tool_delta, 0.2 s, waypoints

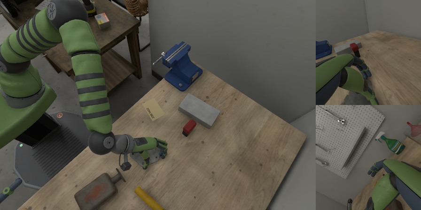R -338 524 -16, 87 2 49, 49 2 -87, 118, tips 15 -28 141, 23 110 144, 6 110 144. L -20 730 141, 21 93 -28, -83 2 -55, 64, tips 15 -2 145, 23 -80 144, 7 -80 144. Camera 748, 0 88 47, 100 0 0

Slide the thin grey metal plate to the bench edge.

R500500500 L454531482499498503499t501500500i500500500m499501500
